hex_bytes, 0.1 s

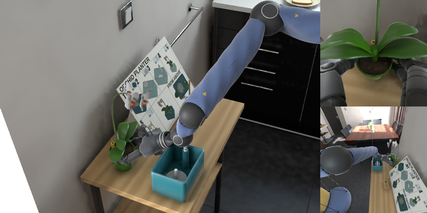R -184 1123 1108, -82 50 26, 34 8 94, 86, tips 0 -54 177, 15 55 178, -15 54 178. Base. Camera 1206, -3 64 77, 100 4 0

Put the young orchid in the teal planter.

87B7C8774800800800890800800800800800800800800800800800800
